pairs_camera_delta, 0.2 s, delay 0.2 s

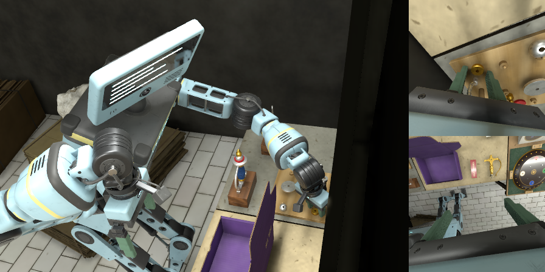R -131 186 883, 13 75 65, -23 66 -71, 110. L 371 241 1425, 29 63 72, -59 -48 65, 39. Base. Camera 1187, -13 -75 -65

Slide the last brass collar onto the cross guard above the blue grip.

R: position x=+0 y=+0 z=+0 | L: position x=+0 y=+0 z=+0 rotation rx=-0.1 ry=+0.0 rz=+0.0 grip=-23 | base forward=+0 left=+0 turn_left=+0.0
